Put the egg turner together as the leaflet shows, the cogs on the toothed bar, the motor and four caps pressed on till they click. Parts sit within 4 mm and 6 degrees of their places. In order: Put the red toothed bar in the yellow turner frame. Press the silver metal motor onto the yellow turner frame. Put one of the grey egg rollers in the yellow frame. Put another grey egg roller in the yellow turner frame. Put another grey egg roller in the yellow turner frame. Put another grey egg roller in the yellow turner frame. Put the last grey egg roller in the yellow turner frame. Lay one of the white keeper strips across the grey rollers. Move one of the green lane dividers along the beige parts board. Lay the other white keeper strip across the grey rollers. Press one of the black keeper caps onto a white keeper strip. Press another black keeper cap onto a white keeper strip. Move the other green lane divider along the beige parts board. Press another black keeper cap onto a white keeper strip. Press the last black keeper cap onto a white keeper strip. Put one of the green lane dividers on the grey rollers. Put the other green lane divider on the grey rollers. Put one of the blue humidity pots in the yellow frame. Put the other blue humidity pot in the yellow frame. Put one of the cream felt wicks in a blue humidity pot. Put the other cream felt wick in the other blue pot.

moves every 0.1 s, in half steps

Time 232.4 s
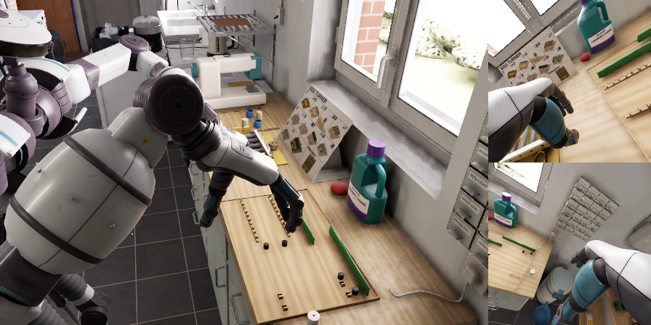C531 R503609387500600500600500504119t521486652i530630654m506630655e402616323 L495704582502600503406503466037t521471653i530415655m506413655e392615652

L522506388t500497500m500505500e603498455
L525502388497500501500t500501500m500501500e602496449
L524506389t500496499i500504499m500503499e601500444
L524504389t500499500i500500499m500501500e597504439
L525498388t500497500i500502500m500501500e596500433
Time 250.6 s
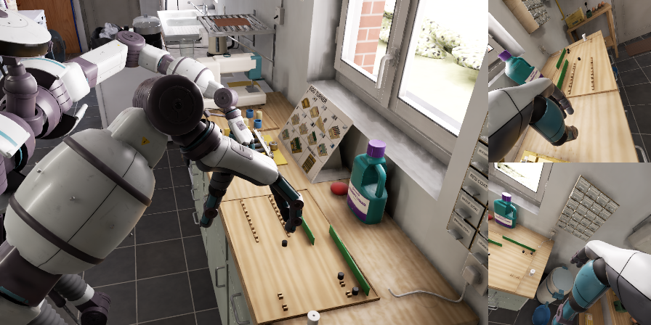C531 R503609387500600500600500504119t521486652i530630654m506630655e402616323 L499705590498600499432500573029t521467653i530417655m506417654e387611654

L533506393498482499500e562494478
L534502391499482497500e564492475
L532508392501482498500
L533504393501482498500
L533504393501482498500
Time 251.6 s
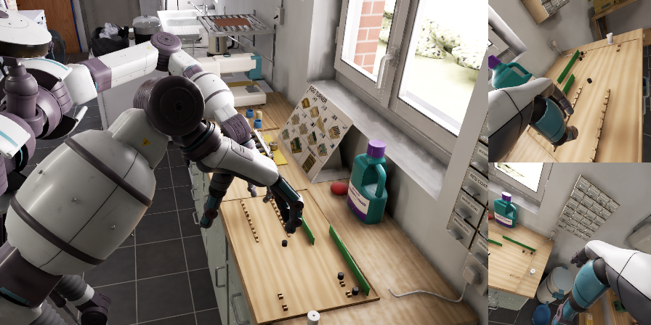C531 R503609387500600500600500504119t521486652i530630654m506630655e402616323 L517707536499600499412499548029t521467653i530417655m506417654e426608632

L535502394501482498500e577518433
L532508392501482498500e577520426
L533504393501482498500e573518421
L535502394501482498500e570518417
L530510402501482498500e565520418
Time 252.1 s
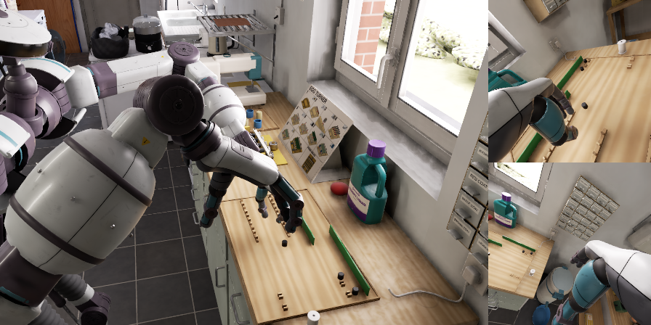C531 R503609387500600500600500504119t521486652i530630654m506630655e402616323 L526708508499600499406499533029t521467653i530417655m506417654e445612613

L526512415501486498500e553520425
L521514438501490498500e537518443
L510520466e519518467
L501522491e508516488
L500510500e501506498
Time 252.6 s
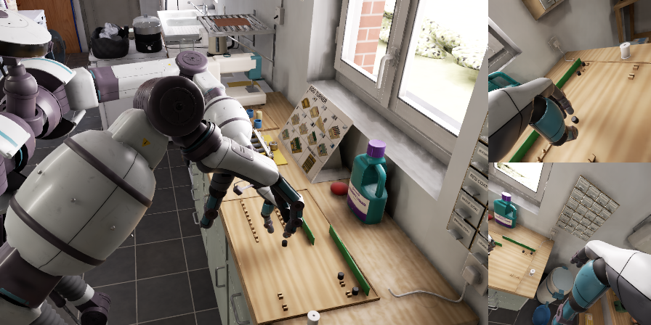C531 R503609387500600500600500504119t521486652i530630654m506630655e402616323 L529712497499600500404499527029t521467653i530417655m506417654e454616600

L499504502
hold
hold
L500502500500498500500
hold
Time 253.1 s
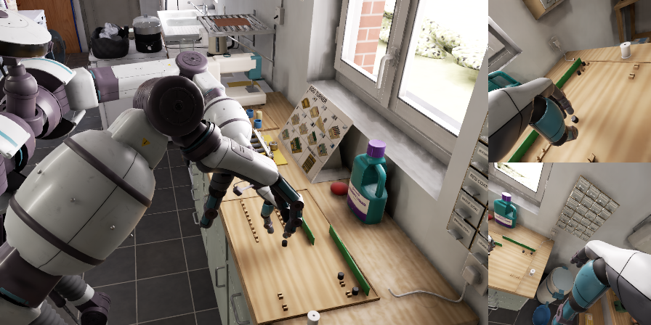C531 R503609387500600500600500504119t521486652i530630654m506630655e402616323 L529713497499600500404500526029t521467653i530417655m506417654e454616600

hold
hold
L507506497
L516514494
L522528492500502500500
L522536492
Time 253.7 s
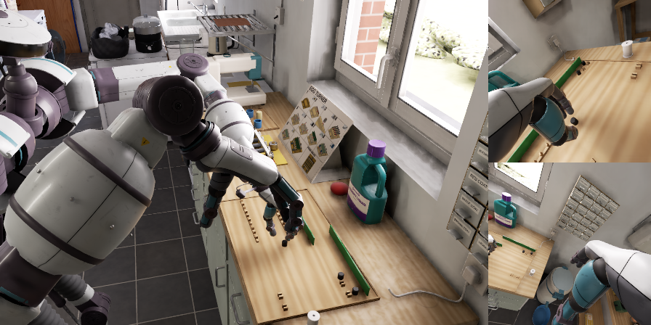C531 R503609387500600500600500504119t521486652i530630654m506630655e402616323 L532715496499600500404499527029t521467653i530417655m506417654e455618598

L515536495
L505526496e504514491
L500512500e502504497
Le500502500
hold
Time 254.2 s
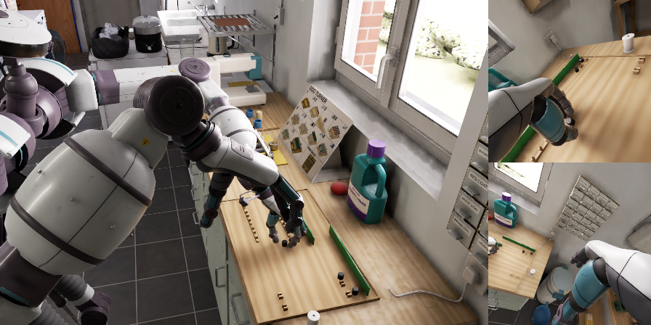C531 R503609387500600500600500504119t521486652i530630654m506630655e402616323 L534721496499600500404499527029t521467653i530417655m506417654e456622596

L503498499
hold
L500504500
L500504500
L500506500
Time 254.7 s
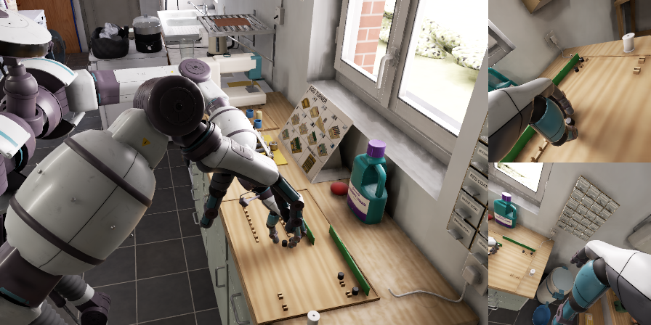C531 R503609387500600500600500504119t521486652i530630654m506630655e402616323 L534721495500600500404500527029t521467653i530417655m506417654e456622596

L500506500
L500508500
L500510500
L500512500
L500500500
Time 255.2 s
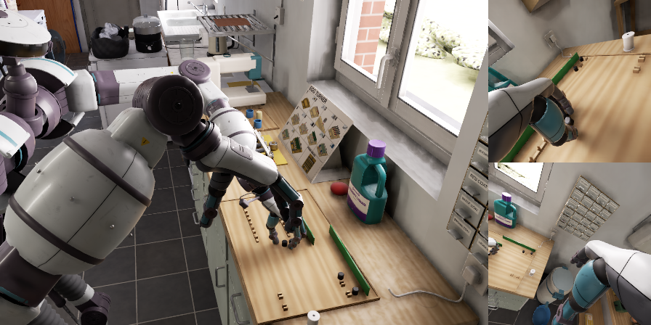C531 R502609387500600500600500504119t521486652i530630654m506630655e402616323 L534723495499600500404500527029t521467653i530417655m506417654e456623596

hold
hold
hold
hold
hold
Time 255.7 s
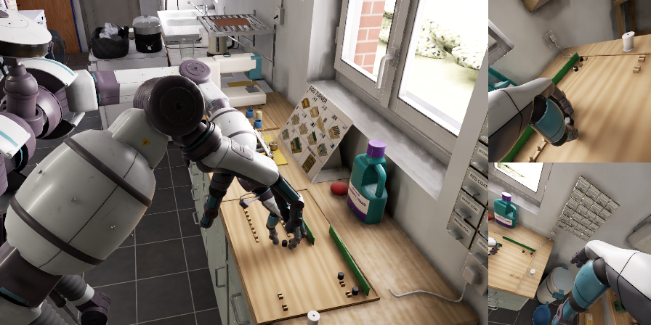C531 R503609387500600500600500504119t521486652i530630654m506630655e402616323 L534722495499600500404499527029t521467653i530417655m506417654e456623596

L499500502499500497500
L498498503t500497500i500501500m500502500
Lt500494500i500505500m500505500
Lt500494500m500505500
Lt500494500i500505500m500505500
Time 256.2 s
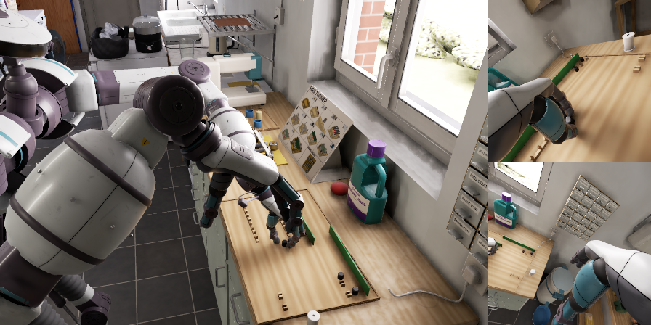C531 R503609387500600500600500504119t521486652i530630654m506630655e402616323 L534722496501600500404501527020t522462653i530421655m506421655e456623597

Lt500495500i500505500m500505500
Lt500495500i500505500m500505500
Lt500495500i500505500m500505500
Lt499500500i500505500m500505500
Lt500496498i500502499m500501499
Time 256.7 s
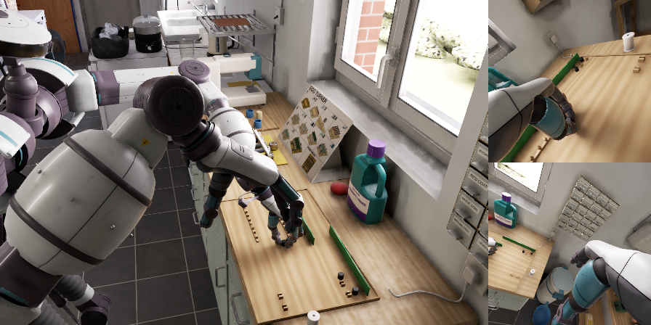C531 R503609387500600500600500504119t521486652i530630654m506630655e402616323 L534722496501600500404501527010t522457654i530427655m506427655e456623597

Lt500491497i500504498m500502498
Lt501485495i500506497m500502498
Lm500504498
Lt501490497
Lt500494498i499504499
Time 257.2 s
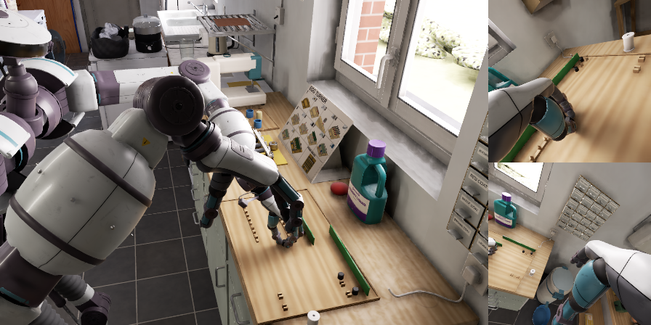C531 R503609387500600500600500504119t521486652i530630654m506630655e402616323 L534722496501600500404501527006t522454652i530428654m505427654e456623597

hold
hold
L500490500t500493498
L499476502
L499452509500498500500
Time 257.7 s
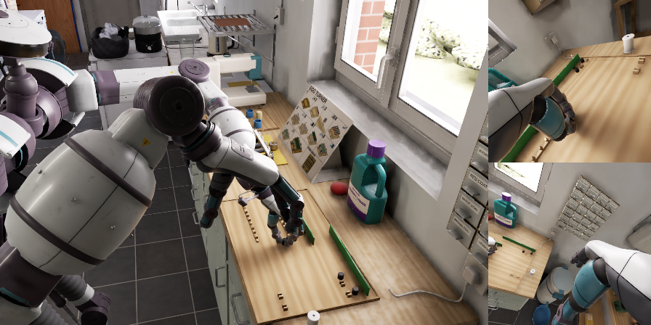C531 R503609387500600500600500504119t521486652i530630654m506630655e402616323 L534720496501600500404501527007t522455653i530428654m505427654e455622597

L496440524500496500500e488460523
L495446556500490500500e475460543
L492466590500486500500e462474563
L489486609501482503500t500491497i500505498e453488572
L491488613499482502500t500490497i500506498m501505498e449490572
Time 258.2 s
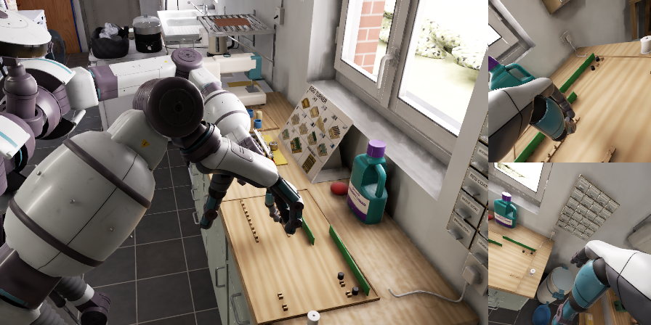C531 R503610387500600501600500504119t521486652i530630654m506630655e402617323 L532710512501600500402501518007t522455653i530428654m505427654e448615610

L492484612500482500500t500489497e444488569
L488488611502482501500e443490566
L489488609502482501500e445490560
L489490609502482501500e440492559
L491486611500482500500e437492557
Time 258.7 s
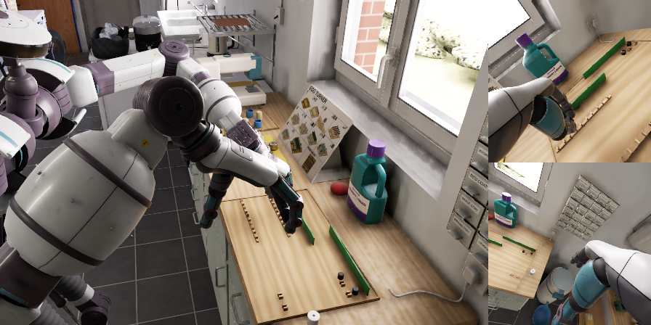C531 R503609387500600501600500504119t521486652i530630654m506630655e402616323 L529706541501600500400501502006t522454653i530428654m506427654e433613627

L489486612500482500500e436492554
L488490611501482503500e440496549
L491488611502482501500e443494544
L491486611500482500500e440494542
L489490609500482500500e442498539
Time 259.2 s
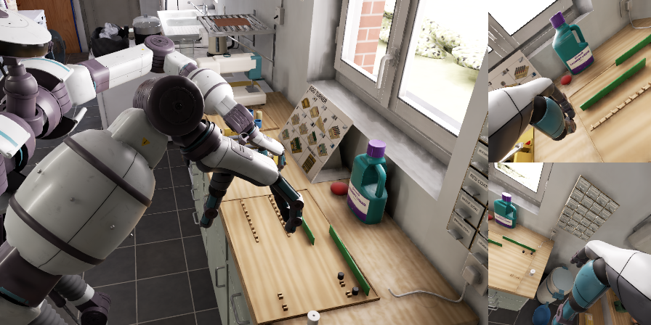C531 R503609387500600501600500504119t521486652i530630654m506630655e401616323 L526703570501600500401501485006t522454653i530428654m506427654e417612639

L491486611500482500500e441498536
L488490611502482501500e443500532
L489486612502482501500e446498529
L491488611502482501500e450498525
L491488611500482500500e449500524
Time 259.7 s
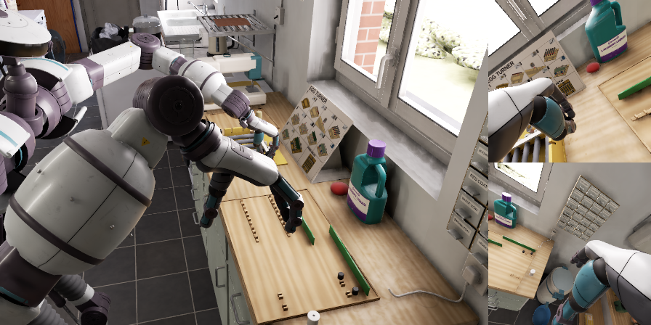C531 R503609387500600501600500504119t521486652i530630654m506630655e401616323 L523700599500600500405500470006t522454653i530428654m506427654e402611648

L491486611500482500500e450502522
L491486611500484500500e451500521
L488490611502482501500e459502516
L491486611503482499500e462500514
L491486611501482498500e464500512
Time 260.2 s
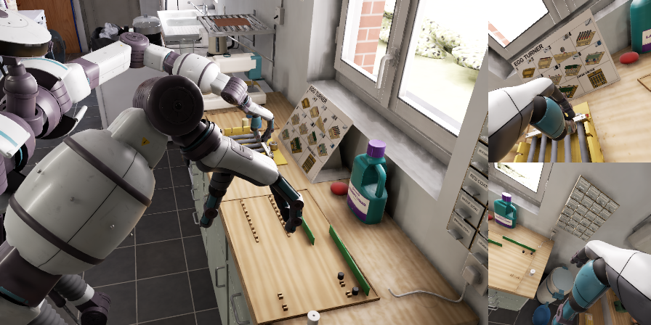C531 R503609387501600501600499504119t521486652i530630654m506630655e401616323 L520696628501600500411501455006t522454653i530428654m506427654e390612652

L488492611500482500500e469504511
L489486612500482500500e470500509
L489486609502482501500
L491484611503482499500
L489490609502482501500
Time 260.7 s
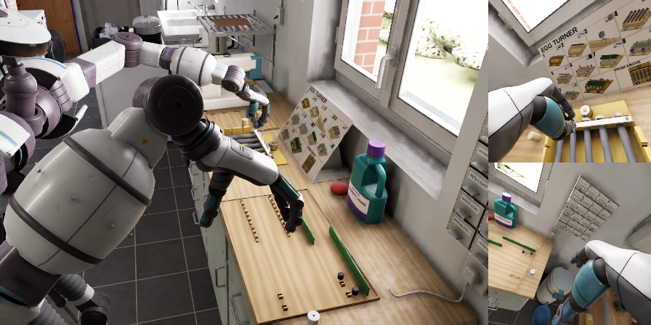C531 R503609387500600500600500504119t521486652i530630654m506630655e401616323 L517693657500600500419500441006t522454653i530428654m506427654e383612655

L489492609500482500500
L491506606501482498500
L492532597501484498500e508502498
L494554568503490499500
L498564537503494499500
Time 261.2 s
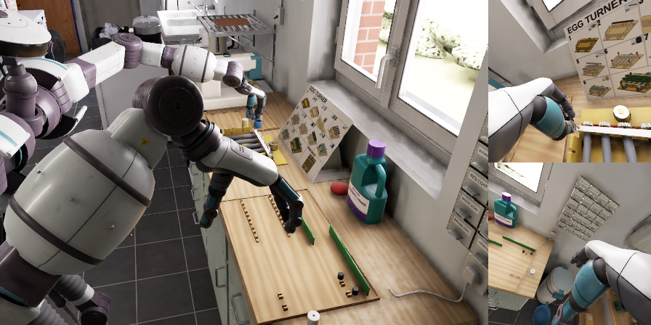C531 R503609387500600500600500504119t521486652i530630654m506630655e401616323 L515697682501600500428500431006t522454653i530428654m506427654e384613655

L500558512
L502538501
L500516500
L498506499500500500500
hold
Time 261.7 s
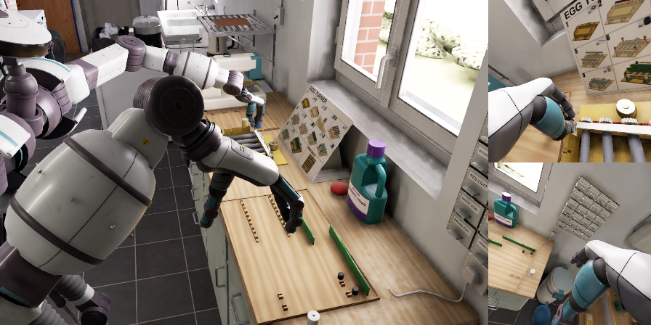C531 R503609387500600500600500504119t521486652i530630654m506630655e402616323 L515706683501600500429501430006t522454653i530428654m506427654e386616654

hold
hold
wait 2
Lt500488496i499508497m501507497
L502502497501500503500t501482494i499512496m501509496
L504506493502500504500
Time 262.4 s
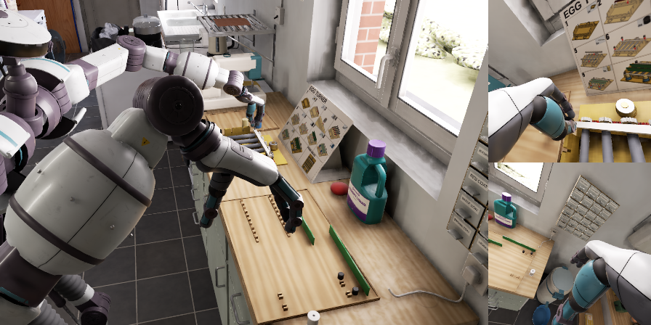C531 R502609387500600500600500504119t521486652i530630654m506630655e402616323 L515707683499600501429500430006t522454653i530429654m506427654e386616654

L506510494t501481493
L502512497t500486495i499508497m500508496
L501512498t500488496i499507498m500507497
L500512500
L500512500i500507497
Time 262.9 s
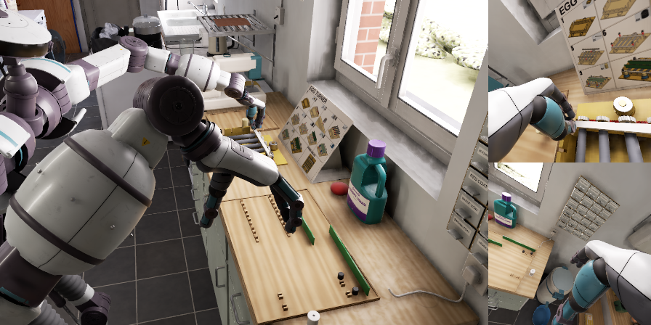C531 R503609387500600500600500504119t521486652i530630654m506630655e402616323 L515710682499600501429500430006t522454653i530429654m505427654e388616653

L500512500
L500512500
L500512500
L499514502t500485495i499508497m501507497
L499516502499500502500t500483494i499509497m501508497
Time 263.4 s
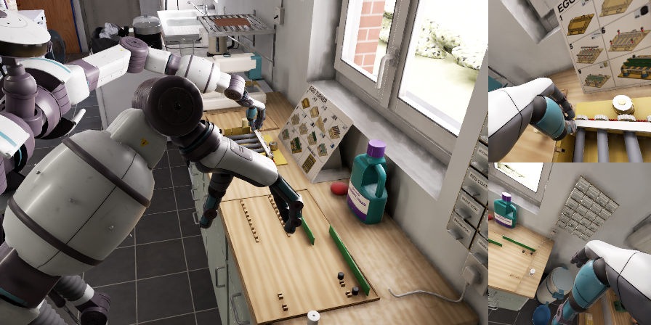C531 R502609387500600501600500504119t521486652i530630654m506630655e401616323 L515711682499600501429500430005t522454653i530429653m505428654e389617653

L499518502t501481493i499511496m501508496
L499518502
L502502501500500500500
L501502503
hold
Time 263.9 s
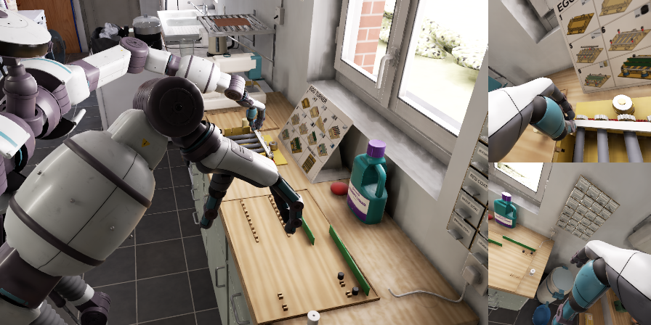C531 R503609387500600501600500504119t521486652i530630654m506630655e402616323 L515711682499600501429500430005t522454652i530430653m505427653e389617653

hold
hold
hold
L499502502
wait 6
Lt500491497i500505498m501505498
Lt500499500i500501500m500501500
Lt500501500i500499500m500499500
L500502500
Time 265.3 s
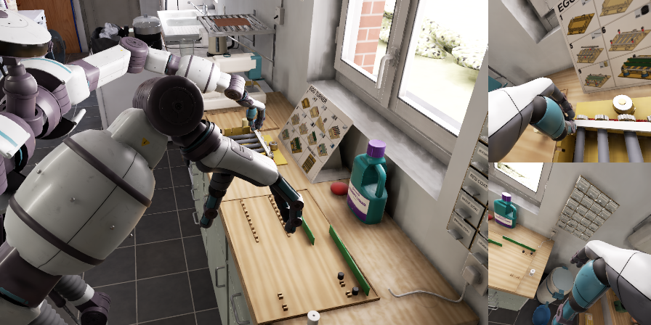C531 R503609387500600500600500504119t521486652i530630654m506630655e401616323 L515711682499600501429500430009t522456653i530428654m505426654e389617653

Lt500501500i500499500m500499500
Lm500499500
Lt500505500i500495500m500495500
Lt500508500i499493500m500493500
Li499491500
Lt500503501i500496501m500498501
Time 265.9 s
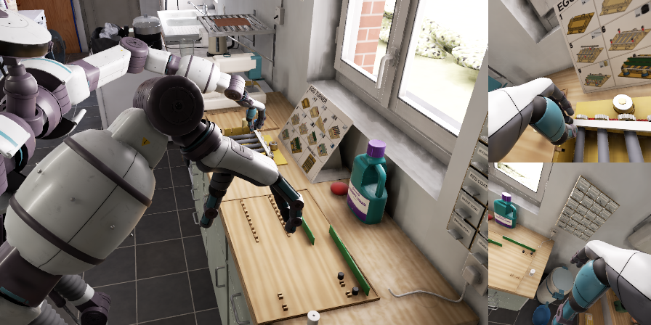C531 R503609387500600500600500504119t521486652i530630654m506630655e402616323 L515712682499600501429500430024t522464653i529419654m505419654e389617653

Li500500501m500501501
hold
hold
hold
L500488500
L501474498t500499500i500501500m500501500
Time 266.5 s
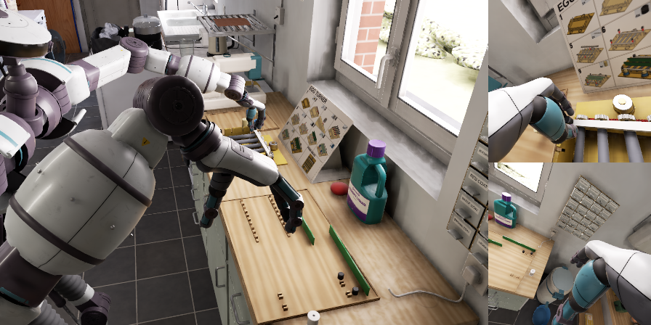C531 R503609387500600500600500504119t521486652i530630654m506630655e402616323 L515711682499600501429500430022t522463654i529421655m505420655e389617653

L503454485500502500500
L504446464
L508460432499506502500
L515480403499508502500e507488497
L518498388499508502500e516488494
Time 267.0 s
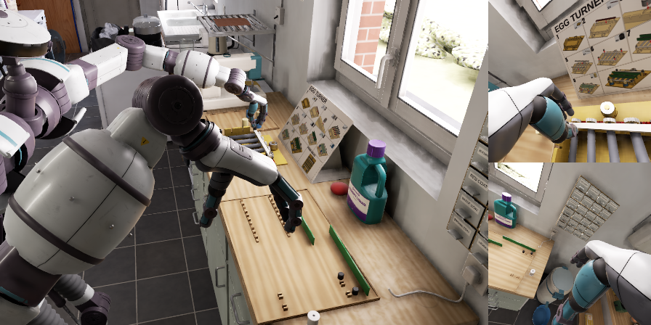C531 R502609387500600500600500504119t521486652i530630654m506630655e401616323 L517701670499600501426500433021t522462654i529421655m505421655e387615654

L519498386500508500500
L516498387500508500500
L515498388500508500500
L515496388499508502500e534496488
R500500500 L516498387499508502500e541490484
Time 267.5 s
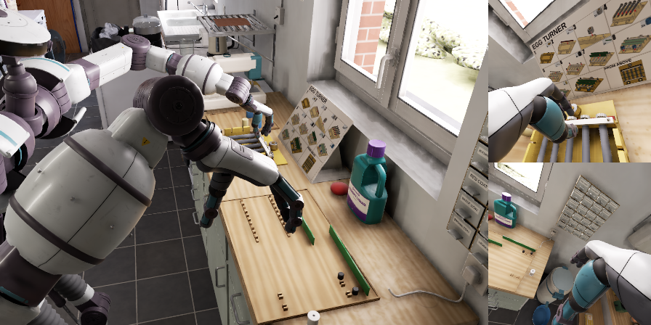C531 R503609387500600500600500504119t521486652i530630654m506630655e401616323 L521700640499600501422500438021t522462654i529421655m505421655e393614651

L517498385499508502500e542492482
L519494386498508499500e544492480
L515500388499508502500e547496478
L517498389499508502500e548496477
L519496386498510499500e553494473
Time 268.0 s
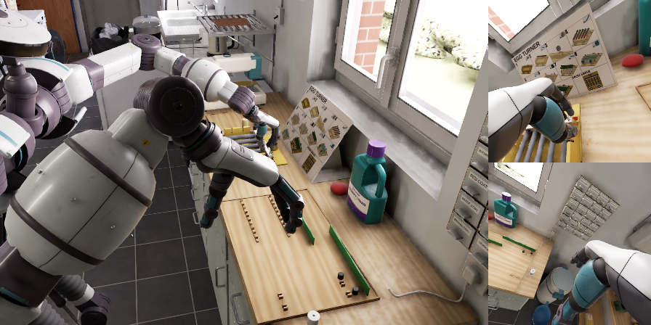C531 R503609387500600500600500504119t521486652i530630654m506630655e401616323 L526699611499600501417500444021t522462654i529421655m505421655e405612646

L516498387498510499500e556494469
L516498387500508500500e558496466
L516496387500508500500e557496463
L516498387499508502500e560498458
L516498391499508502500e559498457
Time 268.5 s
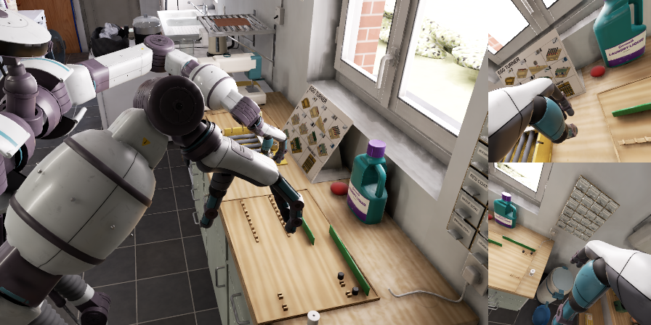C531 R503609387500600500600500504119t521486652i530630654m506630655e401616323 L530699582499600501413500450021t522462654i529421655m505421655e420611637

L515502400500508500500e556498458
L511508417500506500500e545502463
L508514448e531506475
L504518476498502499500e515508488
L499518494
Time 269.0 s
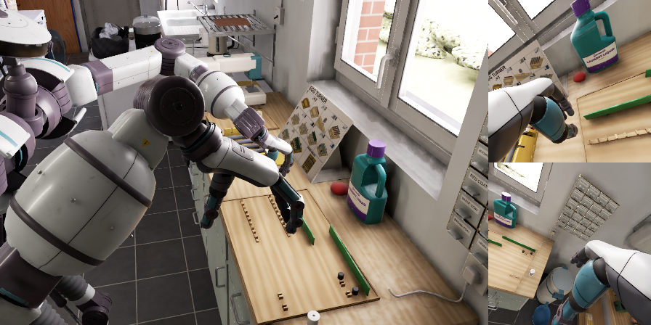C531 R503610387500600500600500504119t521486652i530630654m506630655e402616323 L533701564499600501411499454021t522462654i529421655m505421655e431612629

L502504501
hold
hold
hold
L500500500
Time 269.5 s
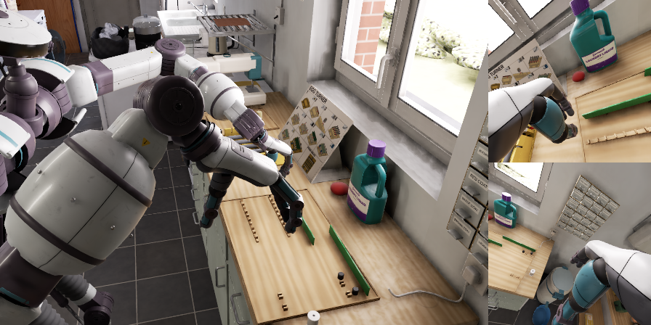C531 R503609387500600500600500504119t521486652i530630654m506630655e402616323 L533702564499600500411500454021t522462654i529421655m505421655e431612629

B501500499
B509499492
B524498478
B540496463
B551495453
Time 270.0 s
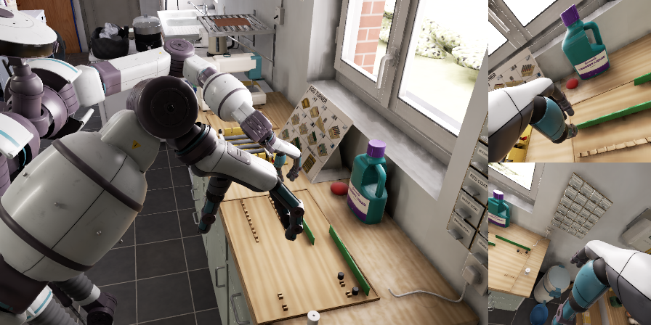C531 R503608378501600500600499499119t521486652i530630654m506630655e401616320 L544701553501600500409501459021t522462654i529421655m505421655e447612623

B555494450
B553494452
B543495460
B528497473
B511499489
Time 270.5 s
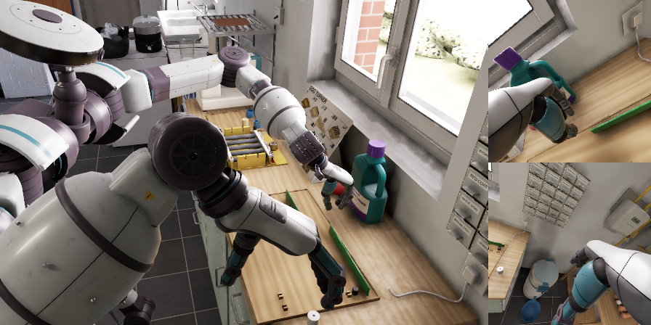C531 R513610351500600501599500484119t521486652i530630654m506630655e399616310 L579703517499600501404499474020t522462654i529421655m505421655e491612603

hold
hold
hold
hold
hold
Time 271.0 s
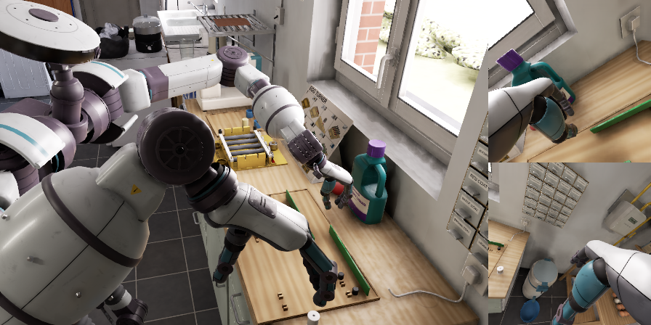C531 R510609352501600500599499483119t521486652i530630654m506630655e399616310 L577702518500600500404500474020t522462654i529421655m505421655e491612603

hold
hold
hold
hold
L500498500
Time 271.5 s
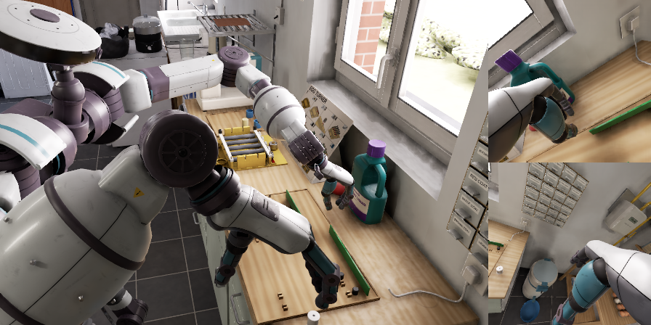C531 R511609351501600500599499483119t521486652i530630654m506630655e399616310 L577702518500600500403500474020t522462654i529421655m505421655e491612603

L502490497
L501480491t499498500i500502500m500502500
L497478467500502500500t500496499
L495486437500504500500t500492498i500505499m500503499e527492462
L495504411500506500500t500499500i500501500m500501500e538500441
